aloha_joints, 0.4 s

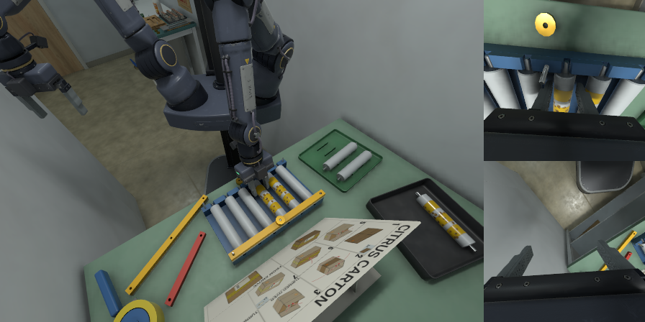R joints 15 -2 -4 101 -20 75 -15, 341 -392 1129, 0 0 -100, 0 100 0, 110. L joints -40 57 -32 117 -26 10 78, 432 134 839, 22 15 -97, -56 83 0, 39. Torso joints 564. Base. Camera 810 135 1454, -63 -8 -78, -1 100 -9
[-0.692, 0.996, -0.567, 2.034, -0.450, 0.169, 1.361, 0.35, 0.268, -0.036, -0.063, 1.764, -0.344, 1.312, -0.259, 1.00, 0.564, 0.000, 0.000, 0.000]

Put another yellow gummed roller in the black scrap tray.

[-0.690, 0.995, -0.565, 2.031, -0.451, 0.173, 1.359, 0.00, 0.267, -0.036, -0.063, 1.764, -0.344, 1.312, -0.259, 1.00, 0.564, 0.000, 0.000, 0.000]
